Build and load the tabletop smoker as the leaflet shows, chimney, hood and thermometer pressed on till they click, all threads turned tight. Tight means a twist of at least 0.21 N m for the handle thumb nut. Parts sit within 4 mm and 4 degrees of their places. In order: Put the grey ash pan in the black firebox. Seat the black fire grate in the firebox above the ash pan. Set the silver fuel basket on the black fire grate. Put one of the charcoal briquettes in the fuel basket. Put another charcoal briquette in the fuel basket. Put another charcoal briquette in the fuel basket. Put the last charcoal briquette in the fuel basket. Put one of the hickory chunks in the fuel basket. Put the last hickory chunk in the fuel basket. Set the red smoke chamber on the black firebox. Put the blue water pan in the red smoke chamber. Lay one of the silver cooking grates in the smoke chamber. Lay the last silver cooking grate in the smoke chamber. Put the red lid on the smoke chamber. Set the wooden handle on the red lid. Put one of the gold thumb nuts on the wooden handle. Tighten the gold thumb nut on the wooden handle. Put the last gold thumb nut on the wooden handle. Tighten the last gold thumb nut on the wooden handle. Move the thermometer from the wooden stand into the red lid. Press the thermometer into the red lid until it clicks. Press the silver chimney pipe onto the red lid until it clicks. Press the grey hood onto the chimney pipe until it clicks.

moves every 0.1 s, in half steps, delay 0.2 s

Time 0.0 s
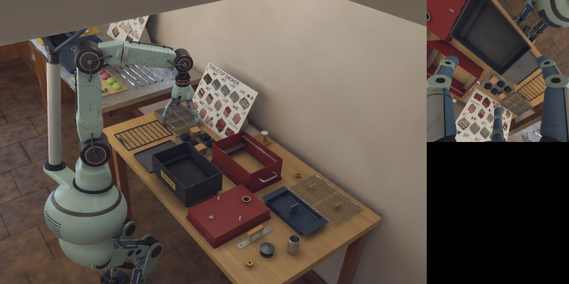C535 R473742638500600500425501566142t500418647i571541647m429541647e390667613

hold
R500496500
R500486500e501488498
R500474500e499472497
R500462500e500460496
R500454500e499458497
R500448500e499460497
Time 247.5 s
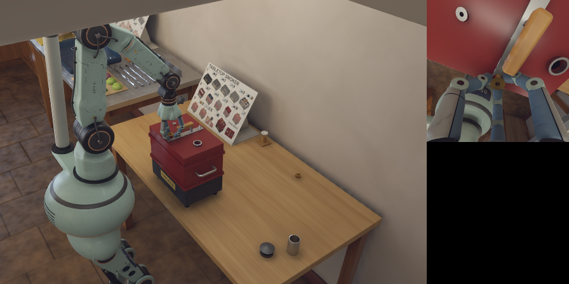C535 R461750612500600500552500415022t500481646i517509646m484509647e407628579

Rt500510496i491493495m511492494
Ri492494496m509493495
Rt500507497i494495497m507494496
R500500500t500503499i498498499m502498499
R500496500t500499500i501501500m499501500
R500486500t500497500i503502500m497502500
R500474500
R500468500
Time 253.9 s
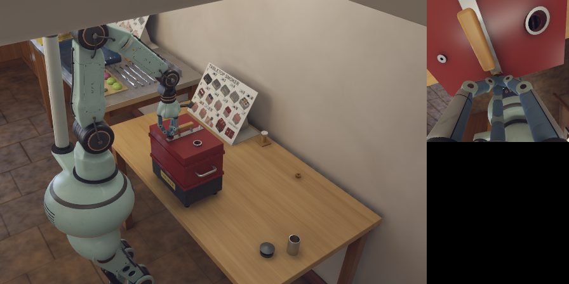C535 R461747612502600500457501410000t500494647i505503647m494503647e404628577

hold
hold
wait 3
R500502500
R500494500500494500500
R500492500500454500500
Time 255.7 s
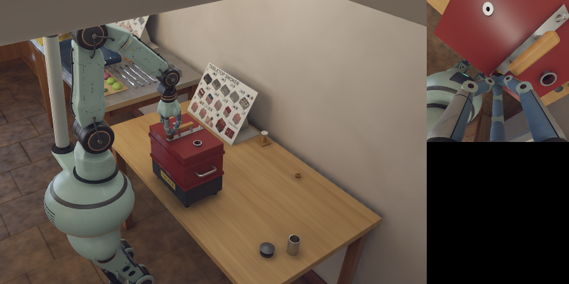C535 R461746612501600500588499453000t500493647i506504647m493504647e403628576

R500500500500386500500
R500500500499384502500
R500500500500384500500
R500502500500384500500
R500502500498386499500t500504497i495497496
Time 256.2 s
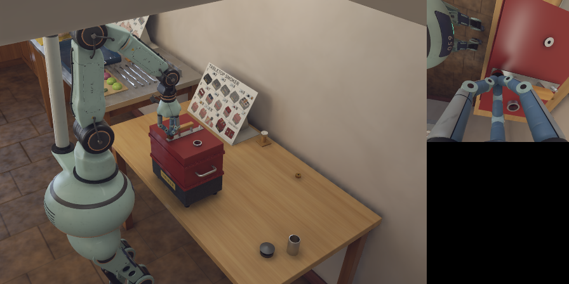C535 R461746612501600500583499556000t500493647i506504648m493504647e403627576

R500500500498386499500
R500500500500384500500t500504498i495498497
R500500500500386500500t500504498
R500500500500386500500
R500500500498386499500
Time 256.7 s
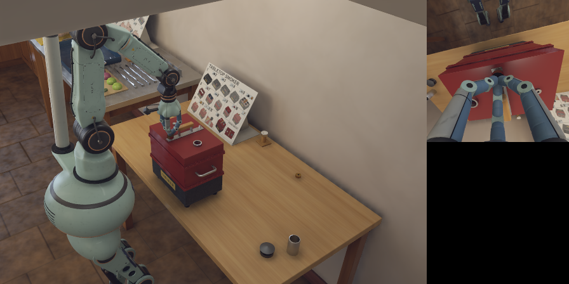C535 R461746612501600501490500600000t500492647i506504647m493504647e404628576

R500500500498384499500
R500500500500386500500
R500500500500384500500
R500500500500386500500
R500502500500392500500
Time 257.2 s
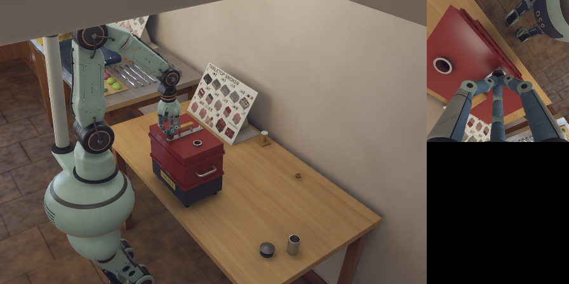C535 R461746612501600500404500529000t500493647i506504647m493504647e404628577

R500512500500430500500
R500522500500484500500
R500518500500544500500
R500516500500592500500t500508497i490495495m509494495
R500516500499614502500t500512494i485492491m514491491
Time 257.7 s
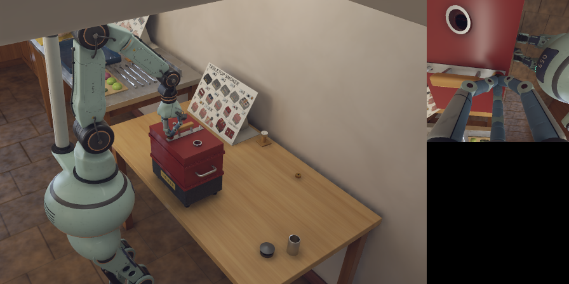C535 R461747612501600500401501483000t500493646i506504646m493504646e405628577

R500516500499618502500i484491491m515491491
R500516500499618502500t500512494
R499516502500618500500
R500516500500618500500
R500516500502618501500t500513494i484490491
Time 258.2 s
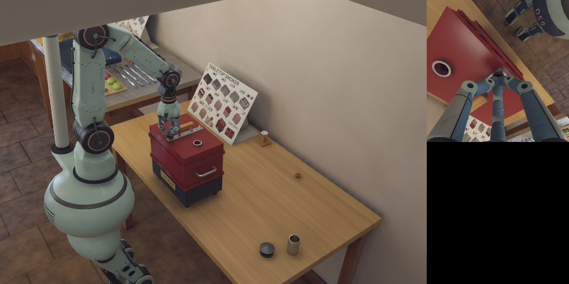C535 R461747612501600500435501576000t500494646i505504646m494503646e405628577

R502516501502618501500
R502516501499620502500
R502516501499620502500
R502516501500616500500
R502518501500618500500
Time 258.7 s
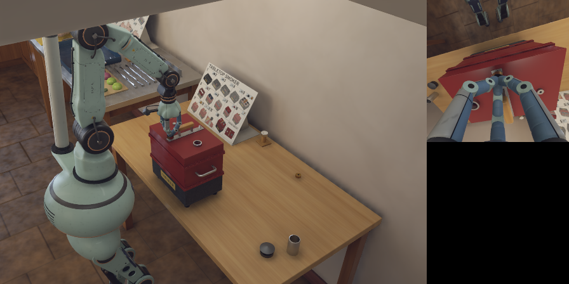C535 R461747612501600500536500593000t500494647i505503647m494503647e405628577

R502518501500618500500
R502518501500616500500
R502518501500620500500
R503518499500618500500
R503518499500618500500
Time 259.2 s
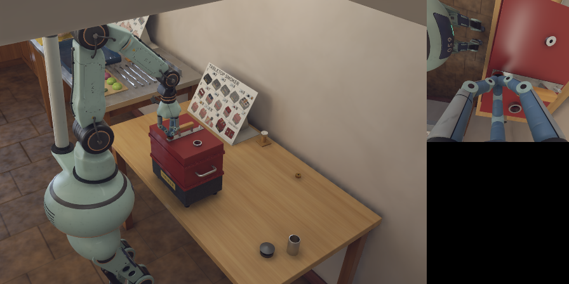C535 R461747612501600500599499513000t500494647i505503647m494503647e405628577

R503518499500618500500
R503518499500618500500
R501518498500618500500
R501518498498620499500
R501518498497620501500
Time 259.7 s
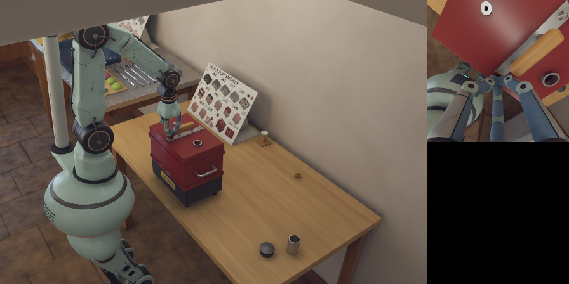C535 R461747613501600501559500419000t500494647i505503647m494503647e405628577

R501518498499616502500
R501518498500616500500
R501518498500610500500
R500518500499570502500
R500518500499526502500
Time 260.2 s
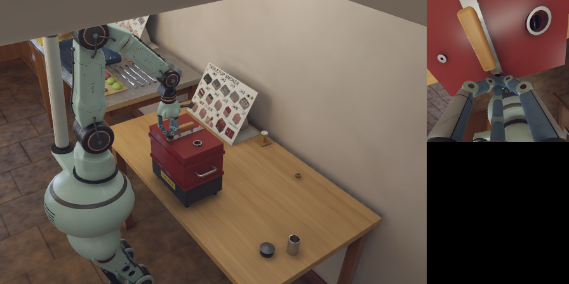C535 R461747613501600500457501410000t500494647i505503647m494503647e405628577

hold
hold
hold
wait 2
R500506500
R500496500499494502500
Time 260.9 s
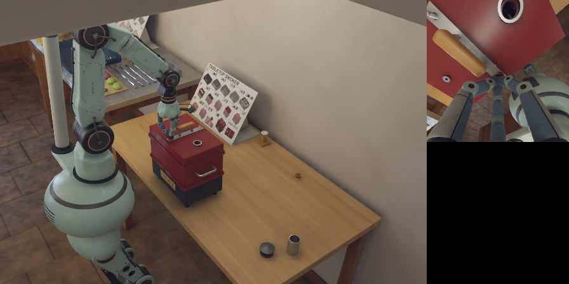C535 R461747613501600500440501420000t500494647i505504647m494504647e405628577

R500494500500454500500
R498496499500412500500i484490489
R498498499500390500500
R500500500500386500500
R500500500500384500500
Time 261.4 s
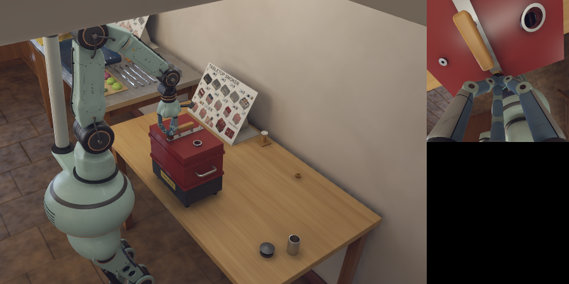C535 R461746613501600500500500400000t500494647i505504647m494503647e404628577

R500500500500384500500
R500500500500386500500
R501502498500386500500t500510495i488492492m512493493
R501502498500384500500t500504498i494496497m505497498
R500500500500386500500m505497497
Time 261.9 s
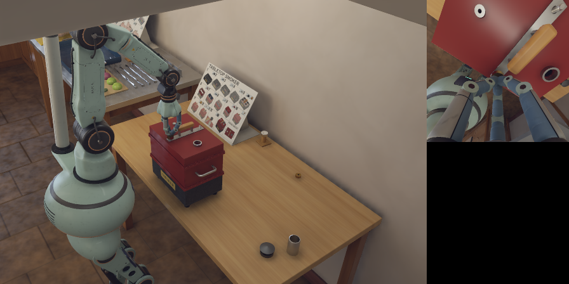C535 R461746612501600500583499444000t500494647i505504647m493503647e404628577

R500500500500384500500i495497497m505497497
R500500500500384500500t500504497i494497496
R500500500498386499500
R500500500498384499500
R500500500499386502500m505497497
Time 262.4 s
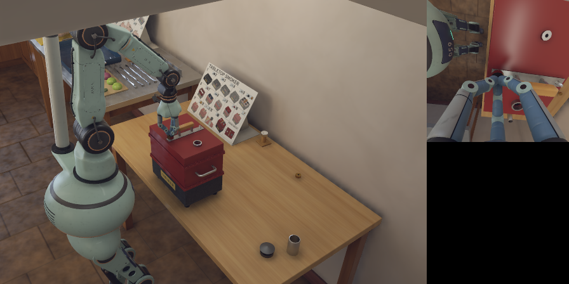C535 R461746612501600500589499547000t500493647i506504647m493504647e404628577

R500502500499384502500
R500502500500386500500i495497497
R500500500500388500500
R500500500500384500500
R500500500500386500500t500504498
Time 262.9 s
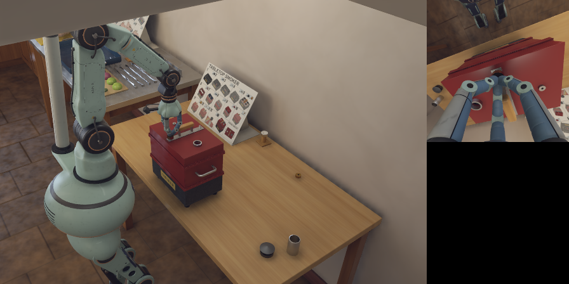C535 R461746612500600500501500600000t500493647i506504647m493504647e404628577

R500500500500384500500
R500500500500386500500
R500500500500386500500
R500500500500384500500
R500500500500384500500
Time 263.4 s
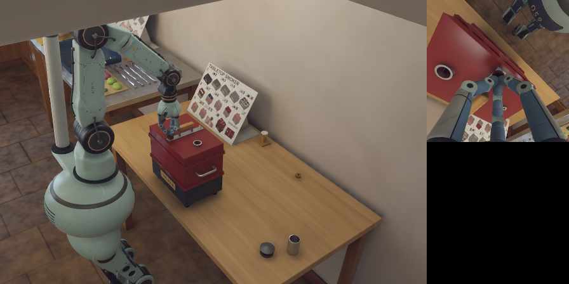C535 R461746612500600500413500549000t500493647i506504647m493504647e404628577

R500502500500392500500
R498512499500434500500m504497497
R498520499500482500500
R500516500500544500500i495498497
R500516500500592500500t500507496i490495494m509494494
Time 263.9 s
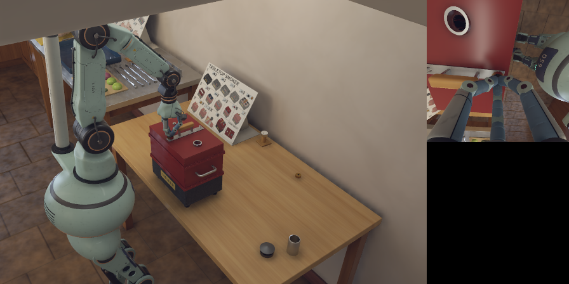C535 R461747612500600500402500480000t500493647i505504647m493504646e405628577

R499516502500612500500t500512494i485491491m514491491
R499514502499620502500m515491491
R499514502499620502500
R499514502500618500500t500512494
R500514500500620500500i484491491
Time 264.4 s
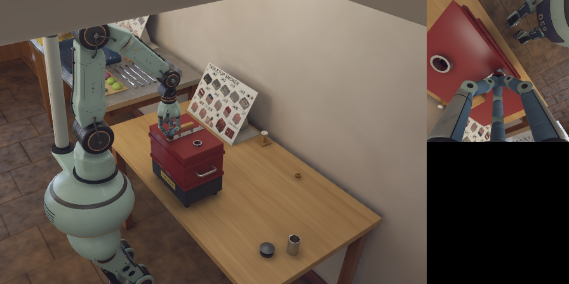C535 R461747612500600499427501568000t500494646i506504646m494503646e405628577

R502514501500618500500i484490491
R502514501500618500500
R502516501500616500500
R502516501500618500500t500513494m515492491
R502516501500620500500
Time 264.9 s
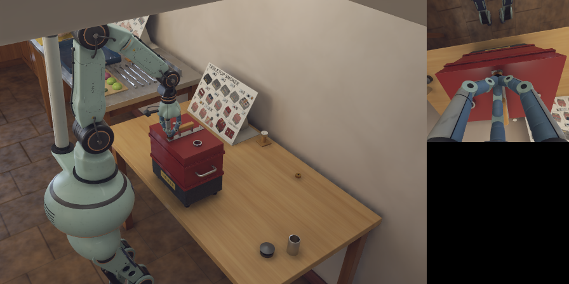C535 R461747612501600500526500597000t500493646i505503646m494503646e405628577

R503516499500618500500
R503516499500616500500
R503516499500620500500
R503516499500616500500
R503516499500616500500
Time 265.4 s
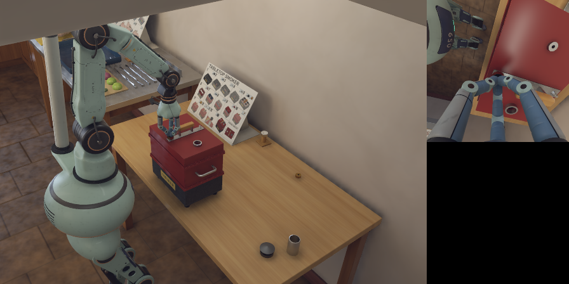C535 R461747613500600500598500522000t500494647i505503647m494503647e405628577

R503516499498620499500
R501516498498620499500
R501516498498618499500
R501516498500620500500
R501516498500618500500
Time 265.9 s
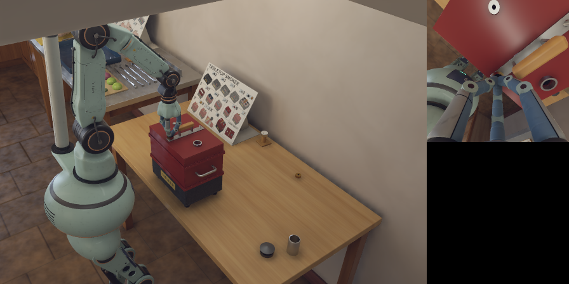C535 R461747613500600500566499425000t500494647i505503647m494503647e405628577

R501516498498620499500
R501516498497620501500
R501516498499620502500
R499516497500610500500
R498516499498568499500
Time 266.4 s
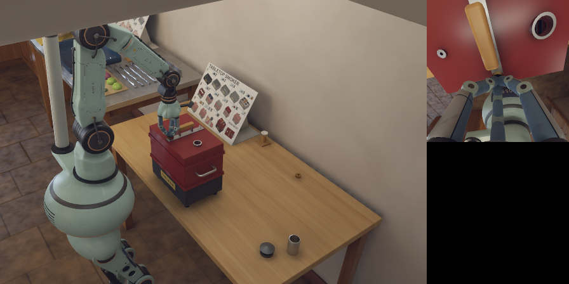C535 R461747613500600500465500406000t500494647i505504647m494503647e405628578

R498516499497526501500
hold
hold
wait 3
R498504499
R498496499499494502500
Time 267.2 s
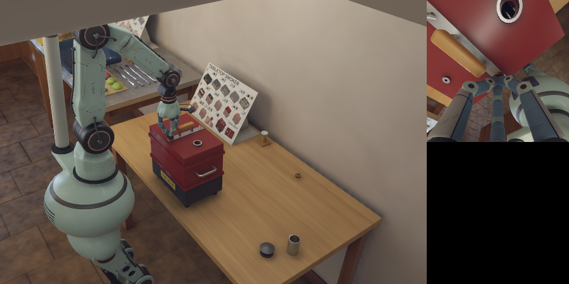C535 R461747613501600499439500421000t500494647i505504647m494503647e405628577

R500494500502454501500
R500496500502410501500
R500498500500390500500
R500500500500386500500
R500500500500384500500
